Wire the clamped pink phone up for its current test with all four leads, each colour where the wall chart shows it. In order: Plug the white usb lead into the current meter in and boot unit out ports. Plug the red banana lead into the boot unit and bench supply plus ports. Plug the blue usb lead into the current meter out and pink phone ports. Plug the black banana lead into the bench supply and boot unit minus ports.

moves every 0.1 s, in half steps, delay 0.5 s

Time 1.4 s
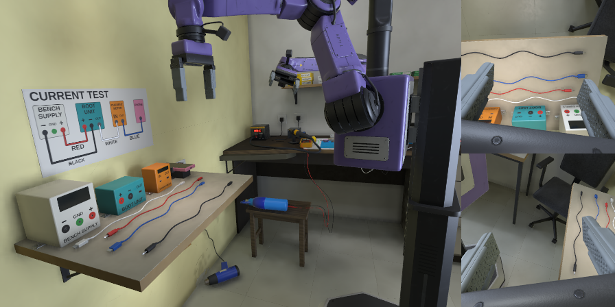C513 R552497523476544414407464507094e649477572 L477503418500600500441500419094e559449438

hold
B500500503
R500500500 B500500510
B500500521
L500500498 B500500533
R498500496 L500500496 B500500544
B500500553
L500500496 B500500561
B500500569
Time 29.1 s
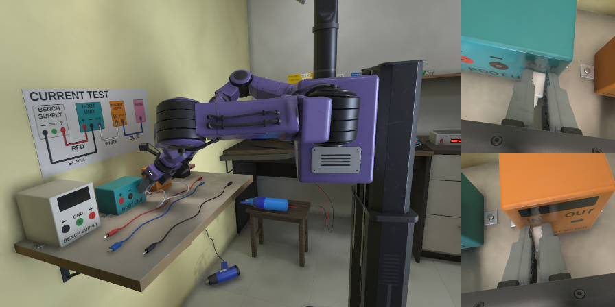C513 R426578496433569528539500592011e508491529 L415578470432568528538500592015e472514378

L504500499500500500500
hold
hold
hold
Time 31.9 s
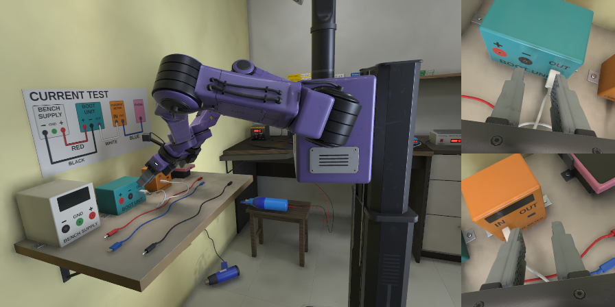C513 R438567500444567549566500575032e511481526 L418570464429567520527500596032e475496379

R534494530500526500500 L499490438500470500500
R544492537500534500500 L502486420500460500500
R550490544500542500500 L503484408500452500500
R552492550500548500500 L500486400500444500500
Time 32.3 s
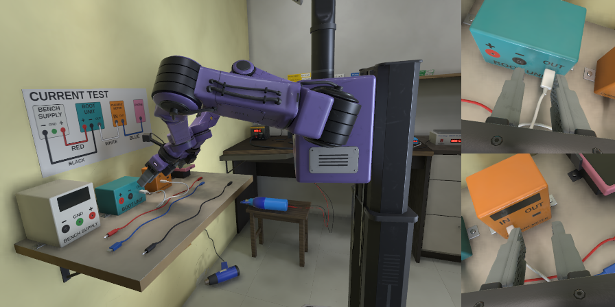C513 R438567500444567548565500576032e512481527 L419569463429567521527500596032e475496378

R551496554502554499500 L494490400499440498500
R550502557502558499500 L488494399499436498500
R543506556502566499500 L483500403499428498500
R537510556500574500500 L477506405499420498500
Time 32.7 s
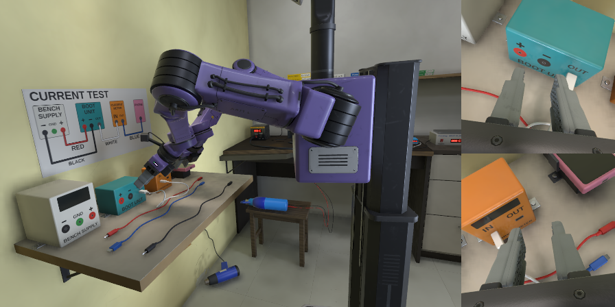C513 R444566505452567556576501564032e513480527 L419567452426567507509499600032e476492375

R532514553500584500500 L475512414500410500500
R527518551500588500500 L473518420500406500500
R522524541500584500500 L476522430500408500500
R516528533499576498500 L477526440499416498500
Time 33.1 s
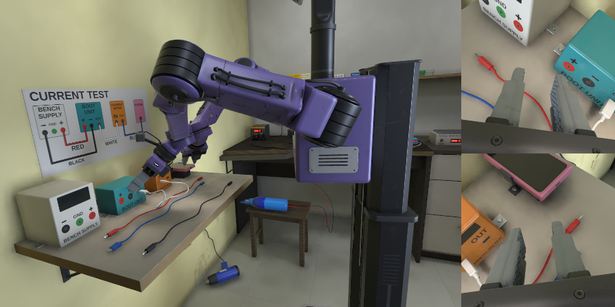C513 R452566514471567569592500538032e513479527 L417566436428568482475499597032e477490374

R510544522499560498500 L482542459499432498500
R504558513502544499500 L486558475499448498500
R500564506502528499500 L491566490500464500500
R499556502500518500500 L493560498500476500500
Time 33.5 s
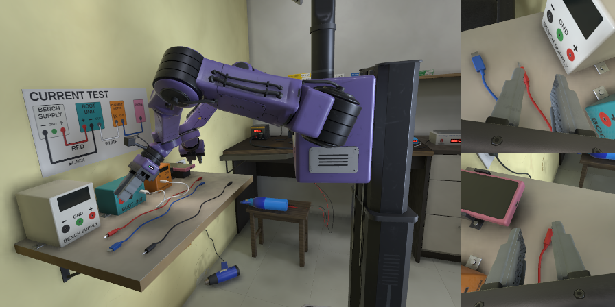C513 R457569523505567574600501492032e509485525 L413568422446568450432499573032e475493382

R498538501500510500500 L496540501
hold
hold
hold
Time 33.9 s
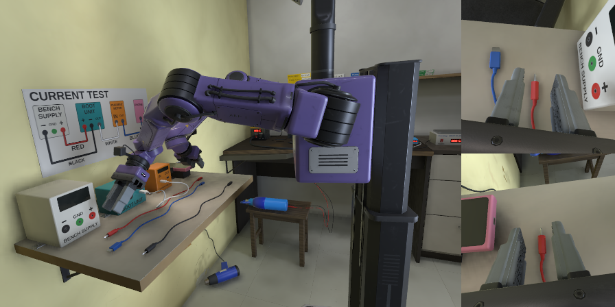C513 R458577526527567570593500464032e504494522 L410576417466568435411500546032e474503391

hold
hold
R502508506500500500489 L497510497498500501489
R505518509 L496520493
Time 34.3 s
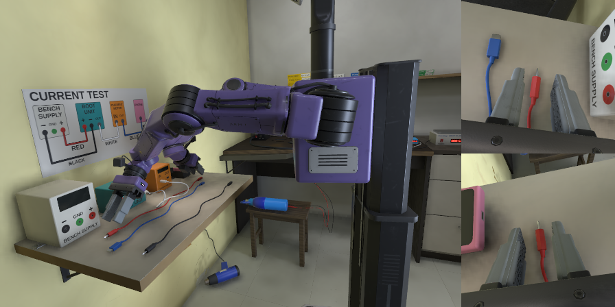C513 R457581526530567568591500459032e503499521 L409581417470568433409500541032e474508395

R505528511 L496530493498498501500
R502534508 L496534495
R501530504 L498530499
R501526502 L500524500
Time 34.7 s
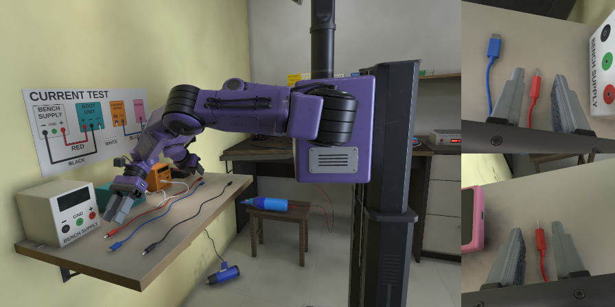C513 R457582526530567568591500460021e503499521 L409582417470568433409500542021e474508394

L500514500
hold
hold
hold
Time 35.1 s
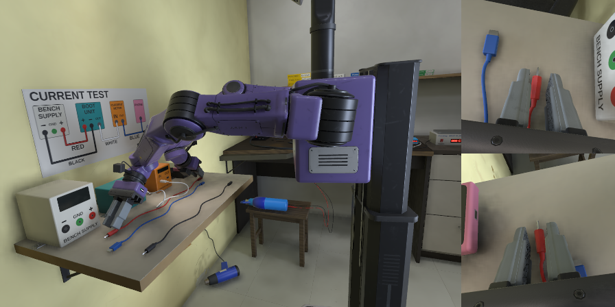C513 R458587527530566568591500459021e502502522 L409587416470568433409500541021e474512396

R500500500499500502479 L500498500500500500479
hold
hold
R500500500500500500500 L500500500
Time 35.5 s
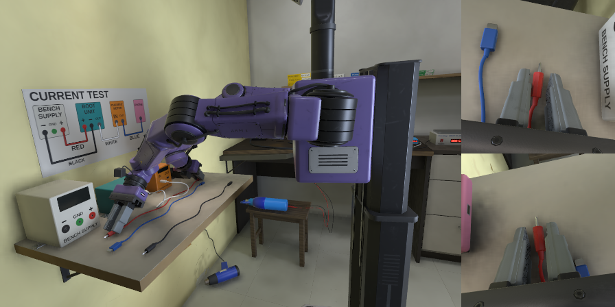C513 R458588527530566568591500459021e502503522 L409589416470568433409500541021e474513396

hold
hold
hold
hold
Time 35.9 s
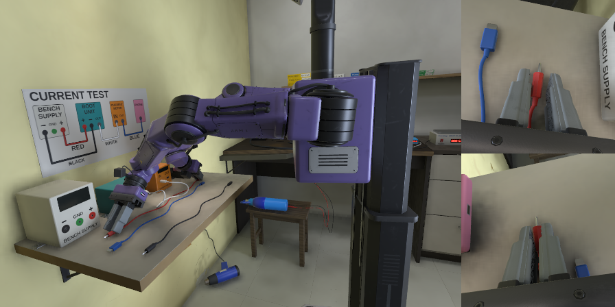C513 R458588527530567568591501459010e502503522 L409588416470568433409500541021e474513396

R506478486500490500500 L511478495500510500500
R510456470500480500500 L521456488500520500500
R509432445500462500500e516426489 L530432481501538502500
R501422425500448500500 L531424477500552500500
R481426406502432499500 L519432480500568500500
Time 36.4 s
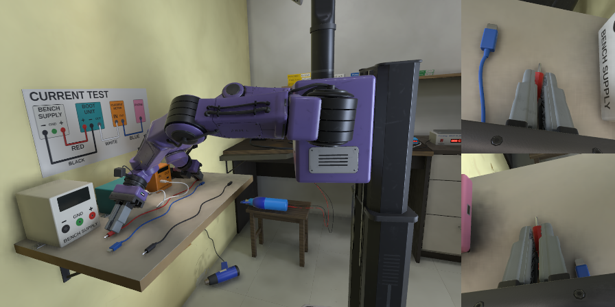C513 R458588527530567568591500460010e502503522 L409588416470567433409500541010e474513396

R461438395502420499500 L506448486499580498500
R447450382502414499500 L496460495499586498500
R441456375500412500500 L494464502500586500500
R437460368500416500500 L496466507500582500500
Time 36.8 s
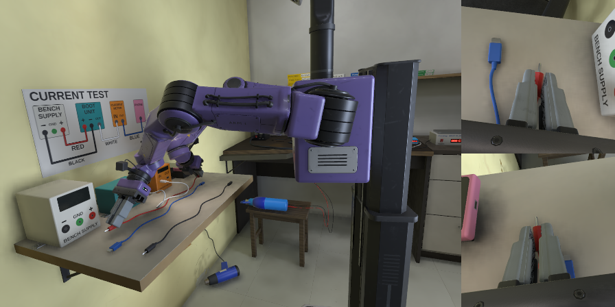C513 R459580521518567572597501475010e504494521 L412580414458567439417499556010e473502385

R435464367500420500500 L498472509502578501500
R430476364500426500500 L495480512500574500500
R423488364498430501500 L489490513500568500500
R417502364498436501500 L484500517500564500500
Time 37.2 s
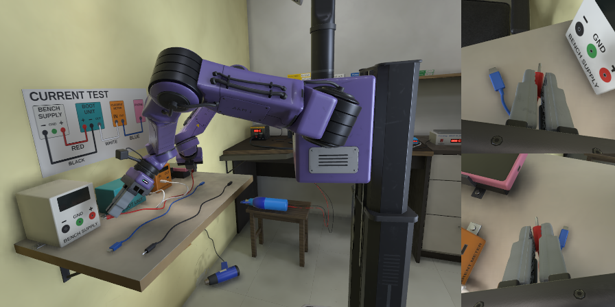C513 R452571503485567573598500520010e505485514 L413572412436567463450500586010e477492367

R412514367498440501500 L478508519500558500500e520520446
R411522370498444501500 L476512519502554501500e516520460
R412526373498446501500 L476516517502550501500
R419526384498452501500 L478516517502544499500
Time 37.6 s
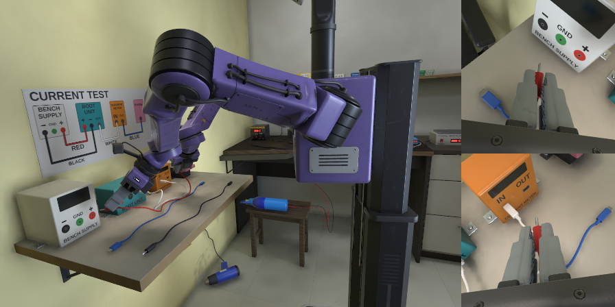C513 R441566481456567561581500559010e505484506 L412569414427567492490500599010e482491351

R426528401498460501500 L478520517500538500500
R434534431498470501500 L472528518500528500500
R444542464499480502500 L468538520500520500500
R454542490 L468538518
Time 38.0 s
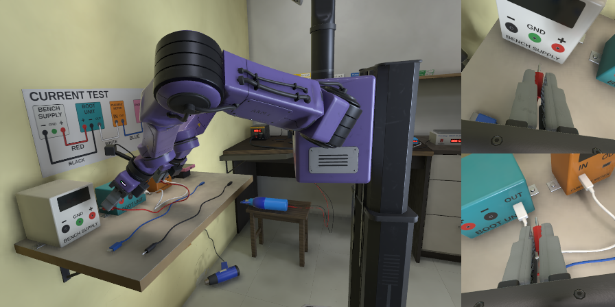C513 R427569460440567544558499581010e502492497 L408570417428567515521500598010e485494344

R466536504 L473534516
R479524508 L484522509
R491512505500500500500
hold
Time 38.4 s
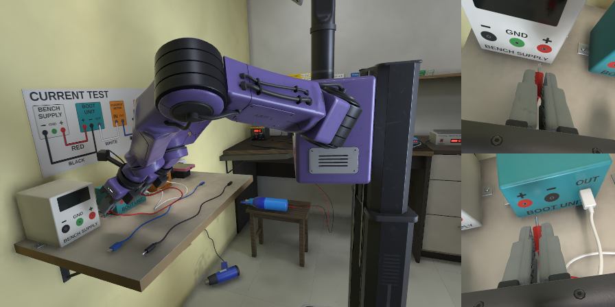C513 R416574446433567531541499591010e500501490 L404574420432567528538500592010e484497344

hold
hold
hold
R493500506 L493498504
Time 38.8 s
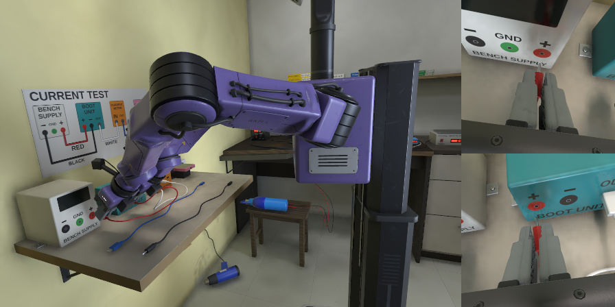C513 R412578447432567529540500592010e499507489 L401579422432567530540500592010e482500347

R488500510500502500500 L488498508498502501500
R482500511 L484498509
R484500509 L486498508
R485500506 L486500508500500500500
R485500506 L485498506
R486500508 L485500506
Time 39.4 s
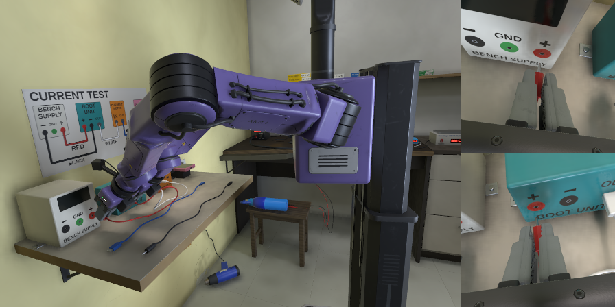C513 R411579447432567530540500592010e499507489 L400579422432567530540500592010e481500348

R482500511 L484500509
R479502514 L478500510
R476502517 L475500513
R474502518 L473500514
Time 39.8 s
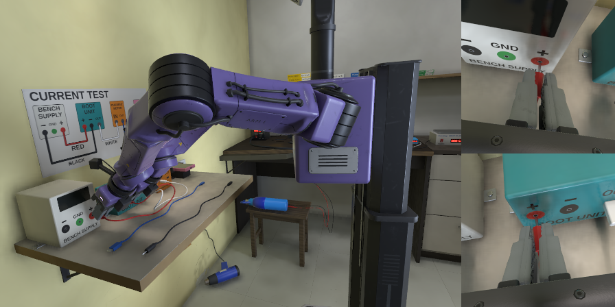C513 R409579448432567530540500591010e499509488 L398579423432567530541500591010e480500350

R474502518 L473500514
R474502518 L473500514
R476502517
L480500512
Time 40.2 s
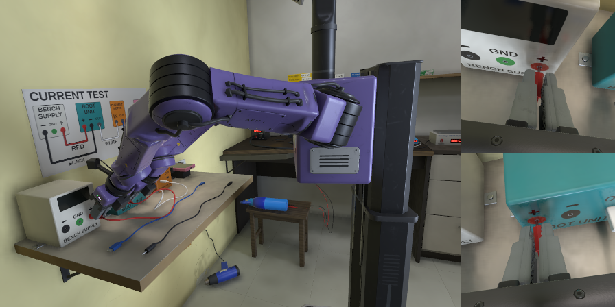C513 R407579449432567530540500592010e499510488 L396579424433568530541500591010e479500352

R485502513 L482500509
R494502508 L491500505
R502500501 L500498500
R504500501 L504498499
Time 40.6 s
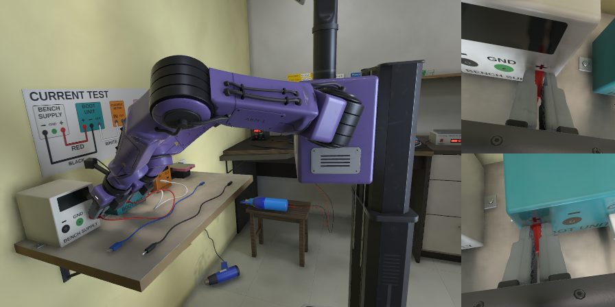C513 R405579450433568529540500592010e499512488 L395579424433569529540500592010e479500354

R506500498 L504498499
hold
hold
R504500499 L502498499
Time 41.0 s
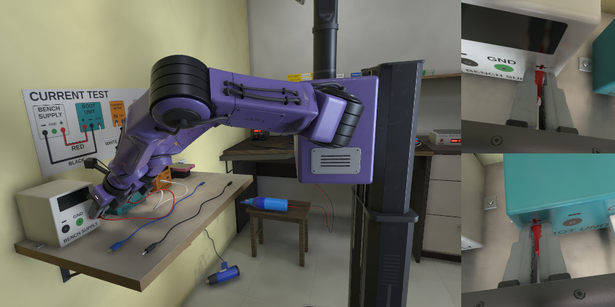C513 R405579450432568529540500592010e499511488 L395579424433568529540500592010e479500353

hold
L504498499
hold
R502498499500500500500 B500500500
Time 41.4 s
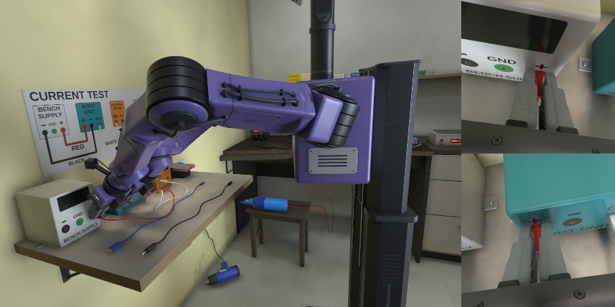C513 R405579450432567530540500592010e499510488 L395579424433568530541500591010e479500352

hold
hold
hold
R502498499500500500511 L504498499500500500511
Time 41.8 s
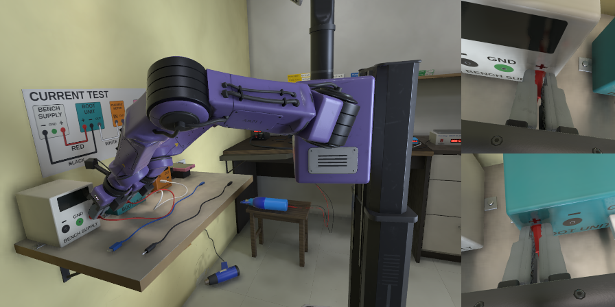C513 R405579450432567530540500591010e499510488 L395579424432567530541500591010e479500352

R504500499
R506500498499500498500
hold
R504492501 L503492497
R513468496500498500500 L513468494500502500500
R528448502498502501500 L523446487500498500515
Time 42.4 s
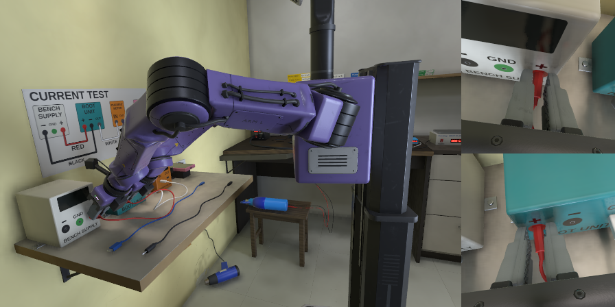C513 R406579450432567530540500592021e499510488 L395579424432567530541500591021e479500352

R550440523498512501500 L531440477500486500500
R569448551498526501511 L533448470500470500500
R582464581500536500500 L529466464500458500500
R587476598499544498500 L527478463500452500500
